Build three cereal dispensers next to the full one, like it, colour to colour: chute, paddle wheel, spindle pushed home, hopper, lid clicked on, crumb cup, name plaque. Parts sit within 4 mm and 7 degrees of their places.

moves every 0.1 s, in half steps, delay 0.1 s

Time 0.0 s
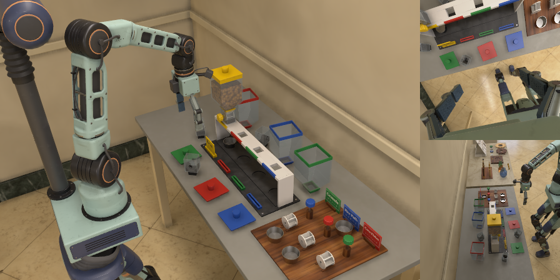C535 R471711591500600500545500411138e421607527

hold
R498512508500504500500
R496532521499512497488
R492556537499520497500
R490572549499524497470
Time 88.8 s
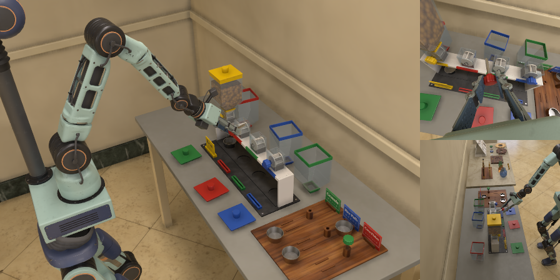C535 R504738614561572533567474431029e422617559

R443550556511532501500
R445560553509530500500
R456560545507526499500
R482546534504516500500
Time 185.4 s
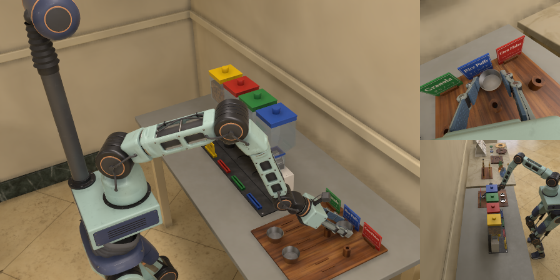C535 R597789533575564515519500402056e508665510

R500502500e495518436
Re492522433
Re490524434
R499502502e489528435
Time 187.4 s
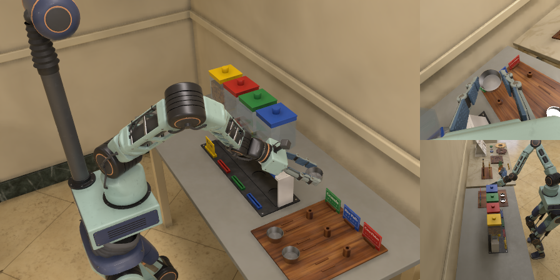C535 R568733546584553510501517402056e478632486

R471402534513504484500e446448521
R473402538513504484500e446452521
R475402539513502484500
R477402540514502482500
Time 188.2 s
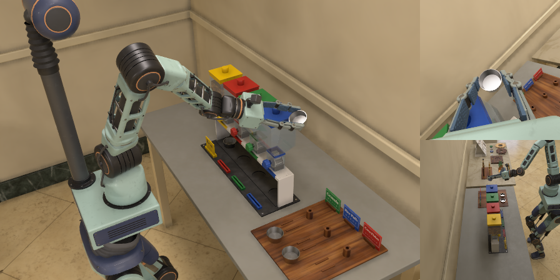C535 R556692566594530517505537407056e454613498

R460436576516494490500e475486521
R454450580517492493500
R448460581518490496500
R440474584514490498500
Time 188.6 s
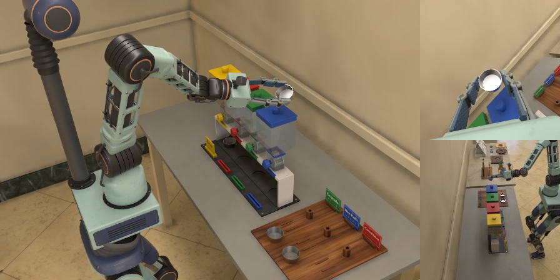C535 R546680583594523525511549414056e450611502

R436486584512488502500
R430496585511486506500
R428500577508488506500
R424502575508488506500
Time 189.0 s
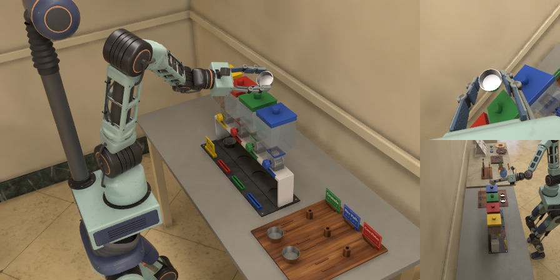C535 R531679601591524535517556419056e448609509

R423508573508486506500
R421518569504486509500e502498530
R420528562502488510500e494496537
R419538559501488512500
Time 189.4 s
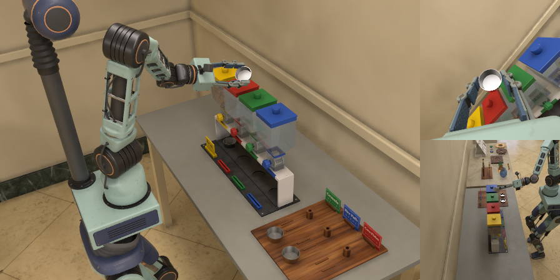C535 R513683616585528544520560423056e446608517

R424542550496488512500
R442542533494492508500e448492547
R461540518493494505500e484498535
R465542515493494505500e543508521
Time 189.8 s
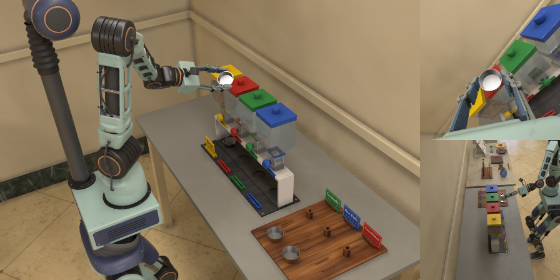C535 R500691624581534548522559422056e438606527

R466558509489496508500e582520525
R461582502482498509500e595532543
R456598497476496508500e592540562
R459602497476496508500e579546573
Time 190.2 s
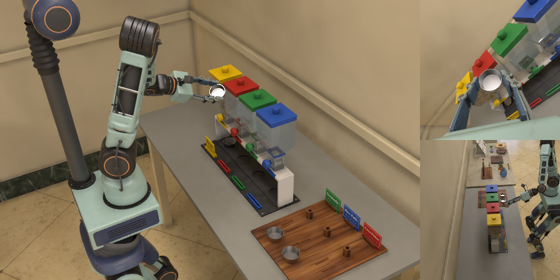C535 R491708625577545545521550416056e457612536

R458602494477496506500e566552580
R457600496477496506500e554556582
R457600496476498508500e543560586
R461598493476498508500e535566584
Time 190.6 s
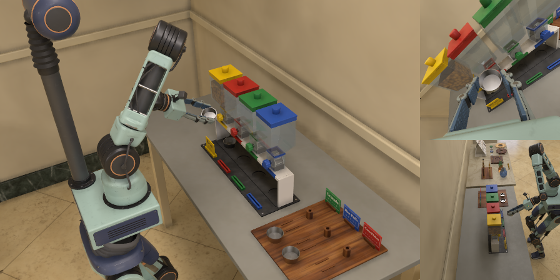C535 R482730624574556538521535408056e470625555

R460600490477498506500e524572587
R461598489478500502500e513576591
R460598486478500500500e505584593
R461598484478500500500e495588588
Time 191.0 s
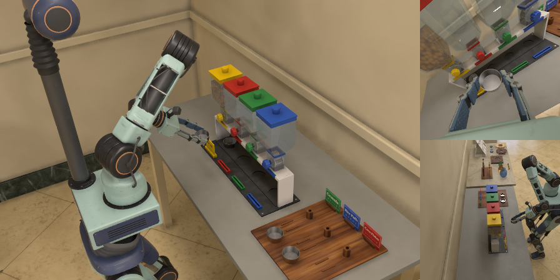C535 R474753621573562527521518404056e473642576

R465598484479500498500e487590581
R467600485479502498500e483594575
R492588498480502499500e492578550
R537564519487500500500e512548515
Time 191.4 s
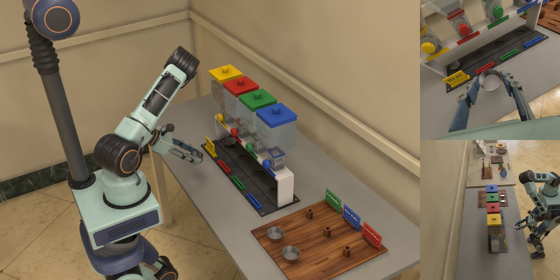C535 R468774619575564516519502402056e470661591

R574540536e532520487
R591524546499500502500e538506475
R590514545e537500472
R588512544e534502475
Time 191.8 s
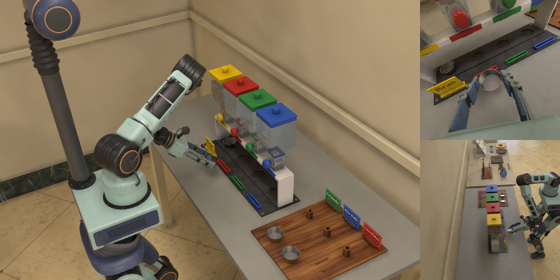C535 R486781628575565514519499402056e477665588

R575514537
R551518527
R528514515
R511506506
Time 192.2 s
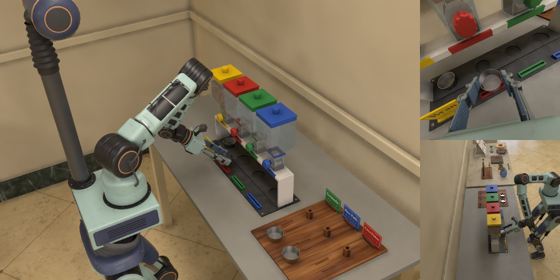C535 R499784634575565514519499402056e481667586

hold
hold
hold
hold
R516502508
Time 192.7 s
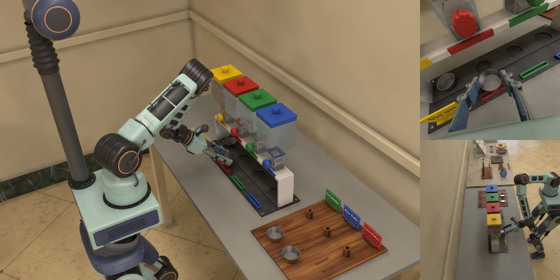C535 R499784634575565515519500402056e481667586

R535504516
R547506522
R551506524
R549506523e516514490
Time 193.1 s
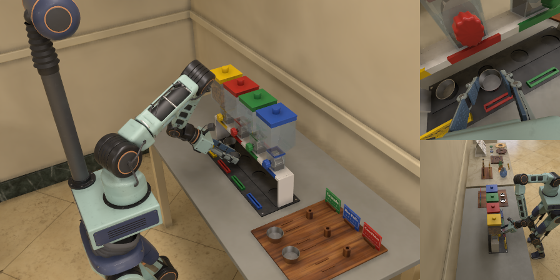C535 R508786639575565514519499402056e483669585

R543506521
R530508516
R521506511
R511506506
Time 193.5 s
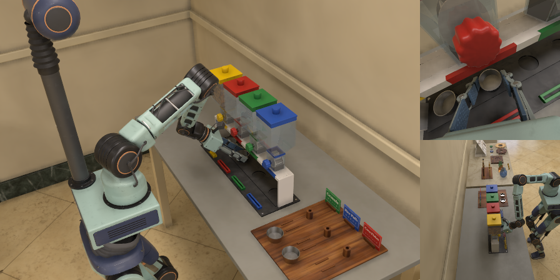C535 R515787642575565514519499402056e485672584

R504508502
R500510500
R498508499
R498504499
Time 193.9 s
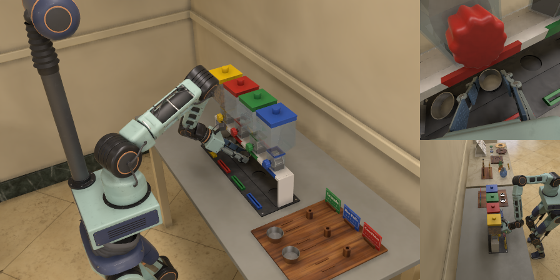C535 R516789642575565514519500402056e485673584

hold
R500500500
hold
R500500500500500500512
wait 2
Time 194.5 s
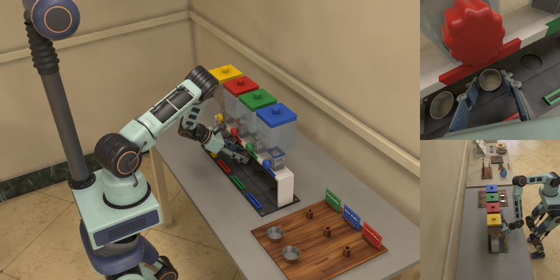C535 R516790642575565515519500402061e485673584

hold
R497498501
R484486496
R468474492
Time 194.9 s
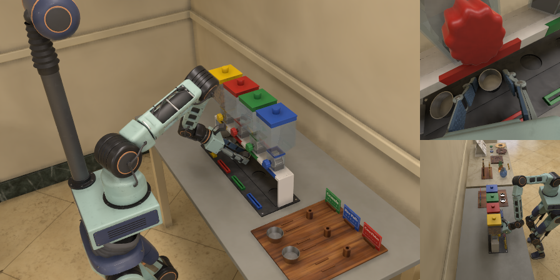C535 R515789642575565514519500402068e485672584

R451474486
R441480478
R438490472e487490507
R438496468e488498510
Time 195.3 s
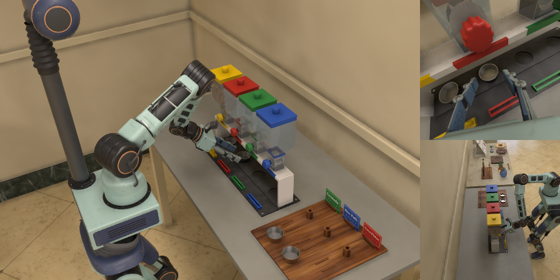C535 R504784638575565515520500402068e482668585

R448500457500504500500e492500507
R468500445500510500500
R501500424497520501500
R530500408496526503500
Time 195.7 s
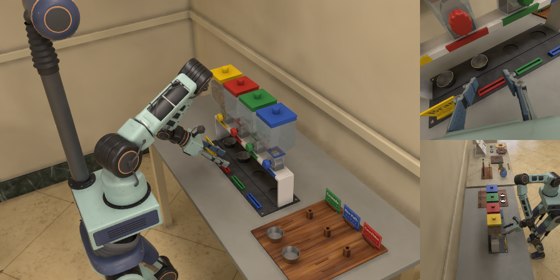C535 R495784628575565511515500401068e482666585

R543500401496528503500e533490463
R544498399497530501500e535492460
R542498402497530501500e533492459
R542500402497530501506
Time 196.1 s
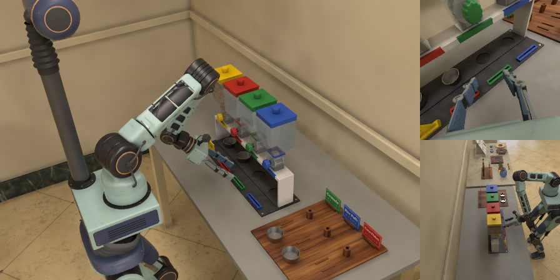C535 R504783606575566494494498400068e489664576

R543500401497532501500
R540498401497532501500
R541498400498532499500e528490451
R541498400498532499500e531494446
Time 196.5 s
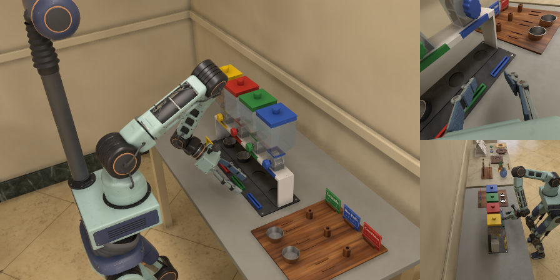C535 R513783584571566476470497405074e495661566

R542498402501532498500e526492446
R540498401501534498500e524490445
R540498401501534498500e523492444
R542498402499532497500e521492443
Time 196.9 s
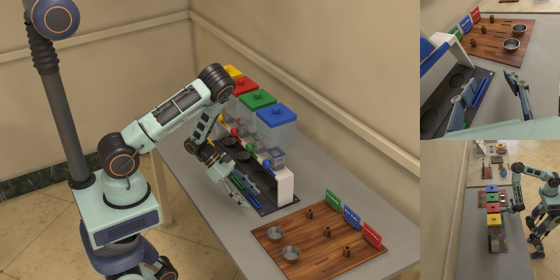C535 R522783562563566459448498415074e500659553

R540498401499532497500e516492443
R536498410502532496504e513492446
R529498427502526496500e510494455
R522500450501516498500
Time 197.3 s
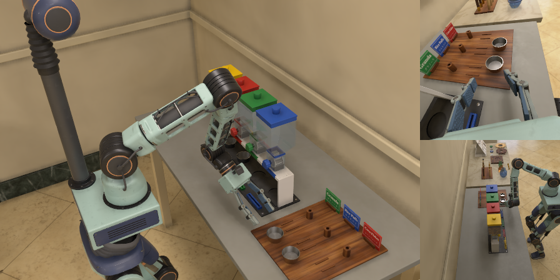C535 R531783542553565446429500430078e503658542

R511500474500508500500
hold
hold
hold
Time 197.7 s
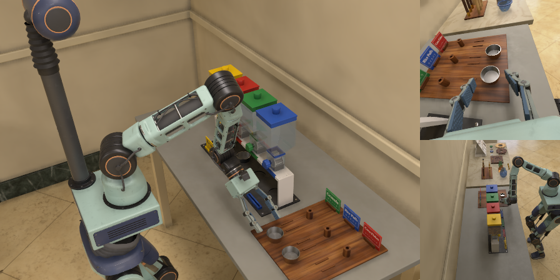C535 R533783537550565443425500434078e504657540

hold
hold
R506508492498500499500
R513518484
R517522480
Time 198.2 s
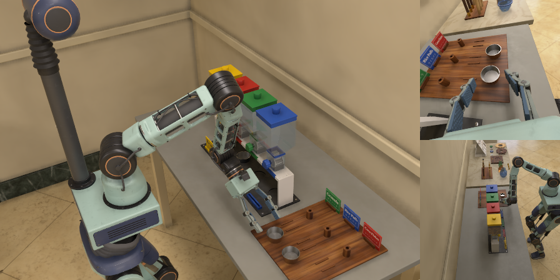C535 R534784536550564442425500434078e505659540

R517520480
R516520482
R515516485
R507510490
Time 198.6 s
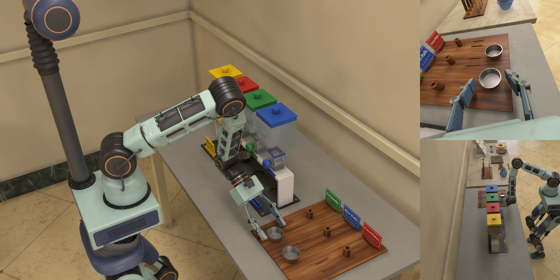C535 R537788532550564442425500434078e506662538

hold
hold
R500500500500500500475
hold
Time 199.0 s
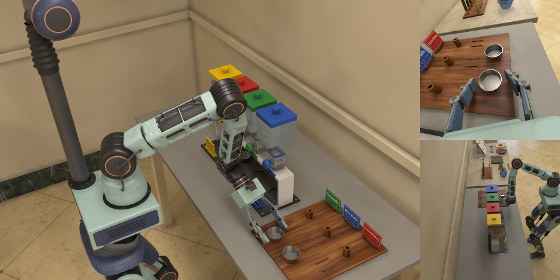C535 R538789531550564442425500434078e506663538

hold
hold
hold
hold
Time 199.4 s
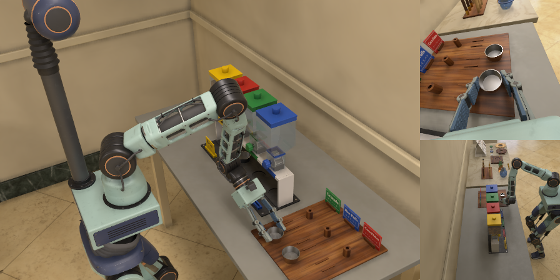C535 R538789531550564442425500434056e507663538

R487482502500498500500
R471466508499494497500
R442466517499484497500e486472513
R416476526499476497500e489486526
